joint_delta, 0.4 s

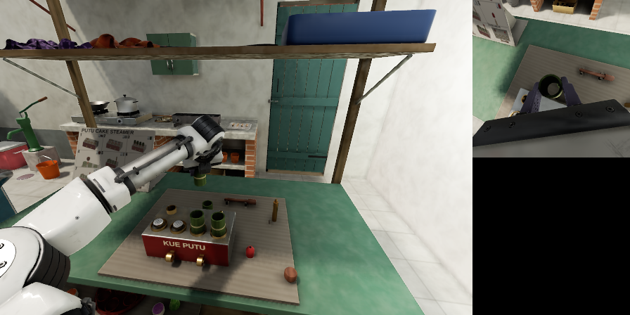R joints -84 109 75 98 -77 -81 119, 756 345 233, 47 43 -77, 68 -74 0, 39. Torso joints 534. Base. Head 20 24. Camera 257 32 540, 86 31 -41, 34 -94 0

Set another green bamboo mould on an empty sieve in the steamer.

R404478468647530382321496 B500500500
